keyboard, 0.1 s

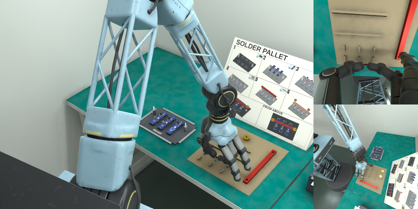R 145 973 959, 1 100 0, 73 0 -68, 7, tips 0 -17 158, 30 100 174, 0 13 160, -30 100 173. Camera 1022, -4 61 79, 100 6 0

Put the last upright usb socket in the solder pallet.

> a16 f1 w23 x7
